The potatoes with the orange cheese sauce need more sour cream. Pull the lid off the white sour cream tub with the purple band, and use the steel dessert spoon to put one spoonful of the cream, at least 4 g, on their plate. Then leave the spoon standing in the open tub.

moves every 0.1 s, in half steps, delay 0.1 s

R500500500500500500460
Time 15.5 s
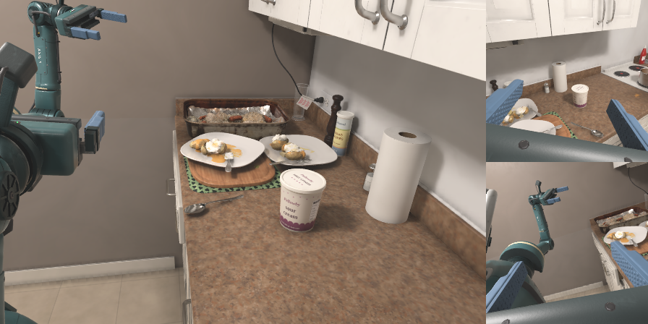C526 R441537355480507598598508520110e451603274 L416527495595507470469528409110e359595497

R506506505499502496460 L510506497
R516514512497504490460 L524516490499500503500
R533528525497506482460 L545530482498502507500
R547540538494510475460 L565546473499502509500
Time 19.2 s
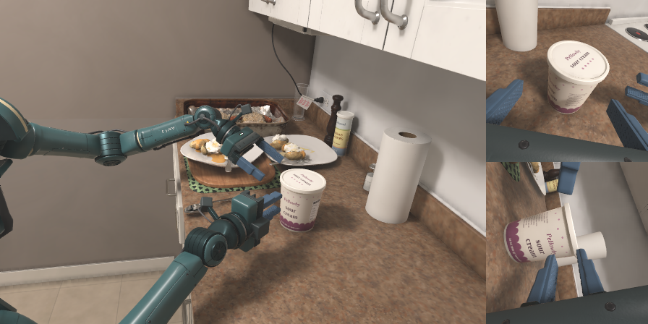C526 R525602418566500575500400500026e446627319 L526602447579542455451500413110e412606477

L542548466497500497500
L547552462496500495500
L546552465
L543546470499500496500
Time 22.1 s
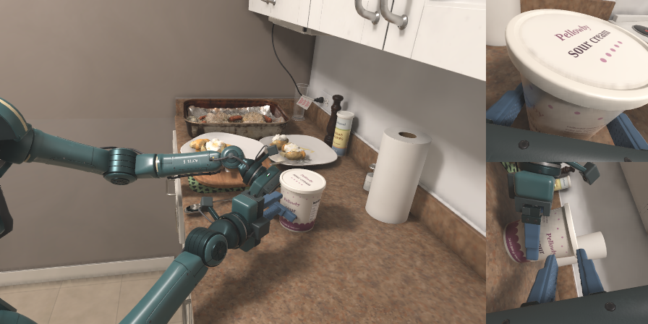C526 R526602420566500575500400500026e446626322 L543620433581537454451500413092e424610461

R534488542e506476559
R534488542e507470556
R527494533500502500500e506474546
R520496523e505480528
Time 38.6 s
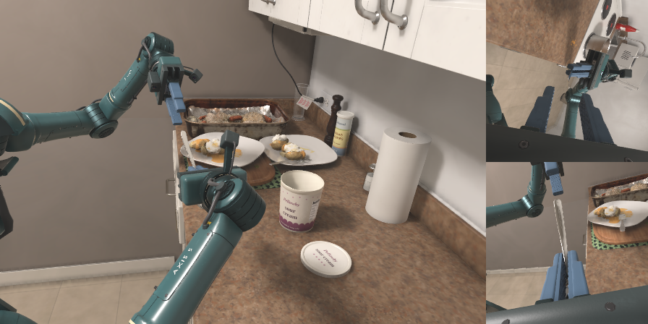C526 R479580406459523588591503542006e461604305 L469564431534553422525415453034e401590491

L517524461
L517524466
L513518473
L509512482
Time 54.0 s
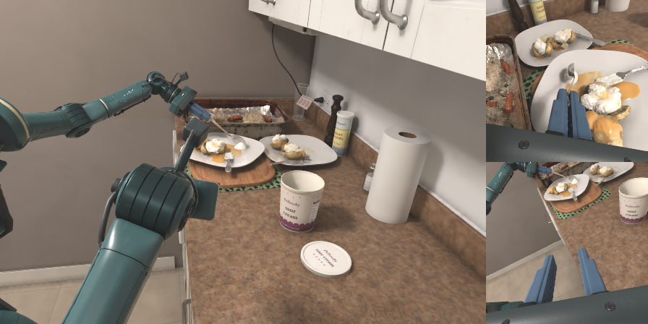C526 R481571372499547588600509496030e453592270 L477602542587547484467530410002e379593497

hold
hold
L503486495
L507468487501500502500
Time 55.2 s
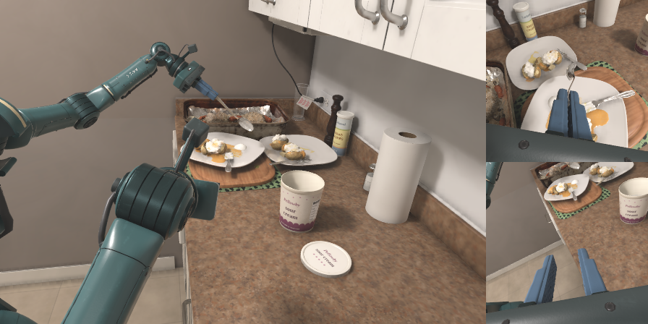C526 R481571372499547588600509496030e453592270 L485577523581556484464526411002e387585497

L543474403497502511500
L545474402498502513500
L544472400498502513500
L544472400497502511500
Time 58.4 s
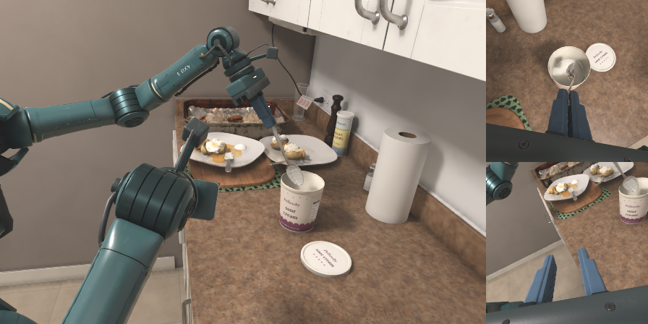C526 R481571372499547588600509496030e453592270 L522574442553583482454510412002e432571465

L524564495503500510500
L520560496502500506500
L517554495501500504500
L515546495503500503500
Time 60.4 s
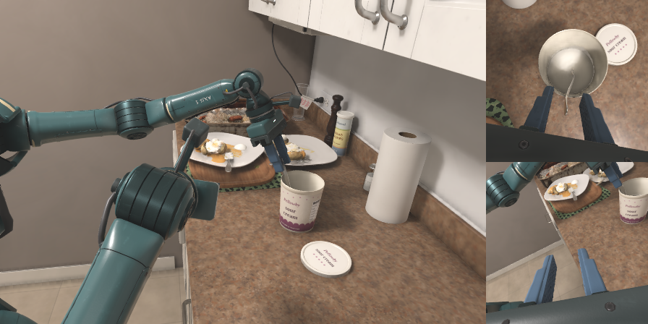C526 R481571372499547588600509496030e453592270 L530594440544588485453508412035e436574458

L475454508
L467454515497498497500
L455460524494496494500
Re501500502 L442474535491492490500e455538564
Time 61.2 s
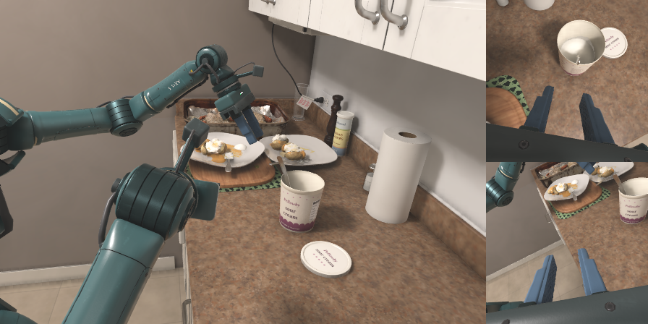C526 R481571372499547588600509496030e453592271 L507581454558579480463504407035e418584481

L465498523491494492500
L485500511
hold
hold
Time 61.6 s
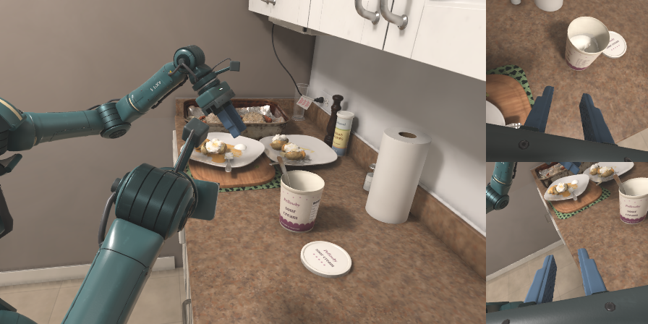C526 R481571372499547588600509496030e453592271 L503581457561576479465501406035e412586485

hold
L500500500
hold
hold
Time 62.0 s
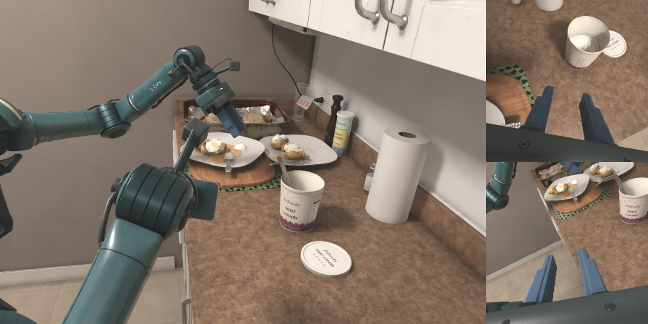C526 R481571372499547588600509496030e453592271 L503581457561576478465501406035e412586485

hold
hold
hold
hold
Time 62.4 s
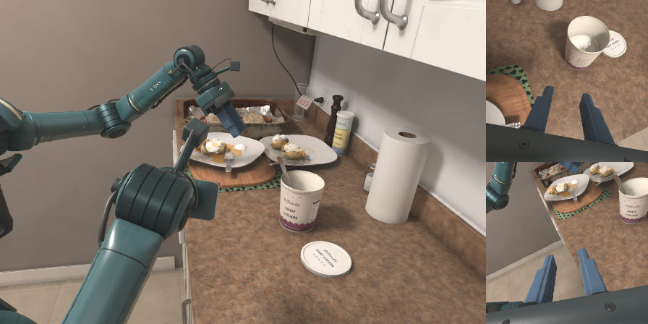C526 R481571372499547588600509496030e453592271 L503581457561576478465501406035e412586485

hold
hold
hold
hold
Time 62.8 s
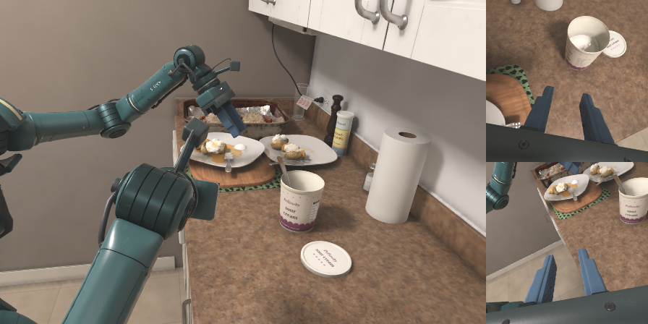C526 R481571372499547588600509496030e453592271 L503581457561576478465501406035e412586485

hold
hold
hold
hold
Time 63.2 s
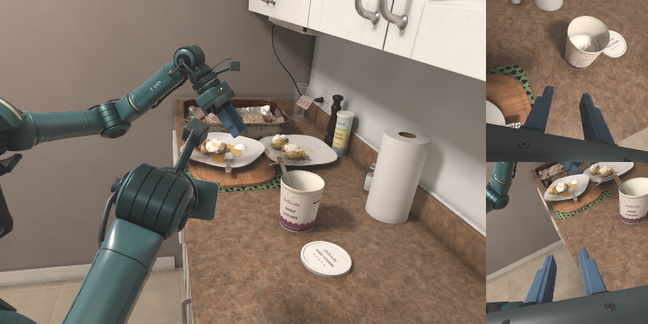C526 R481571372499547588600509496030e453592271 L503581457561576478465501406035e412586485

done
